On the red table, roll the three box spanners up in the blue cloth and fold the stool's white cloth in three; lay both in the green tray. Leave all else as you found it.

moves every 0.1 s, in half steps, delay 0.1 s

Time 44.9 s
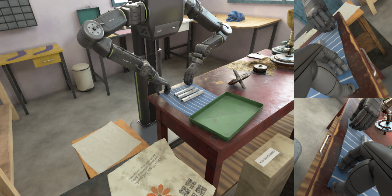C531 R510635481501600500593499537025t512520605i518558606m503557605r490558602l477559592e434544456 L554635508500600500574500567023t513479605i518442605m503442605r490442602l477441592e620580577

R505502504t500505500i500493500 L494502498t500494500i500505500m500504500r500505500
R507502504t500506500i500492499m500495500r500494500l500494500 L493502496t500494500i500506500m500504500r500505500l500505500
R507502504t500505500i500492499m500495500r500494500l500494500 L494502495t500495500i500506500m500505500r500505500l500505500
R506502505t500505500i500492499m500495500r500494500l500494500 L494502495t500495500i500506500r500505500l500505500
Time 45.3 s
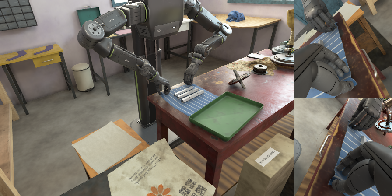C531 R511635481501600500593499537014t512525605i518552606m503551605r490551603l476553592e435544456 L553635507500600500574500567013t513473605i518447606m503447605r490448602l477446592e620581576

R506502505t500505500i500493500m500495500r500494500l500494500 L494502495t500495499i500507499m500505500r500505500l500505500
R506500505t500505500i500493500m500495500r500494500l500494500 L495504496t500495499i500507499m500505500r500505500l500505500
R506500505t500506500i500493499m500495500r500494500l501494500 L494502498t500495500i500507500m500505500r500505500l500505500
R506502505t500507500i500492498m500494500r500494499l501494500 L494502498i500506500m500505500r500506500l500506500
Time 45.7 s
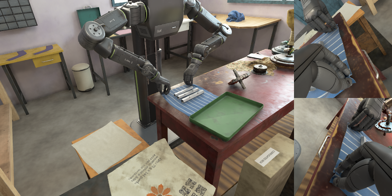C531 R513635482501600500593499537003t512529605i518545606m503545606r490543603l477545592e435545456 L552635506500600500574500567001t512468605i518454606m503454605r490454602l476453592e619582575

R506502505t501508499i499492497m500494499r500494499l501494500 Lt500496500i500507499m500505500r500506500l500506500
Ri499494498m500494499 Lt500494500i500507498m500505500r500506500l500506500
Rt502509498i499496499m501497499 Lt501492499m500505500r500505500
Rt502514496i499494498m501497498 Lt501497499m500505500
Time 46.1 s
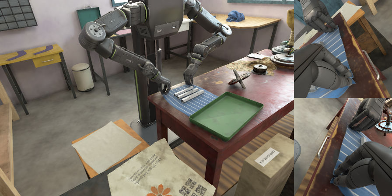C531 R513635482500600500593500537000t511530606i518542606m503542606r490538602l477540592e436545456 L551635506500600500574500567000t512467606i519458606m503457606r489460603l476459592e619582575

Rt503519494i499492497m501496498 Lt501490497i499506498m500502499
Ri499492497 Lt502485495i498508497m500503498
Ri499493497 Lt502481494i498509496m500503497
Rt502514495m501494498
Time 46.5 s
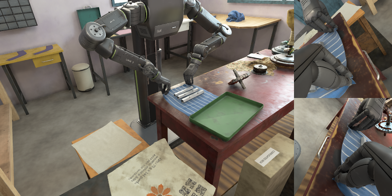C531 R513635482500600500593500537000t512535605i518540605m503542606r490538602l477540592e436546456 L551635506500600500574500567000t511466606i517457606m503458606r489462603l476460592e619582575

Li499510496m501504498
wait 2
R497488503 L497490503
R496474505e483496512 L498476506
R496464507e473490514 L496464507
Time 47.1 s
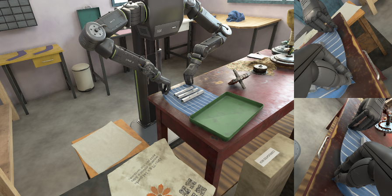C531 R513634482501600500593499537000t512535605i518540605m504542606r490538602l477540592e435545456 L551634506500600500574500567000t511466606i518457606m503458606r489462603l476460592e619582575

R496462507e474492515 L496462507
R496472507e487494510 L496472507
R499484504e491496505
hold
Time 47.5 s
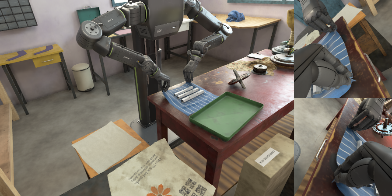C531 R513629483501600500593499537000t512535605i518540605m504542607r490538602l477540592e432544458 L551629507500600500574500567000t511466606i518457606m503458606r489462603l476460592e620580575

hold
hold
hold
hold
hold
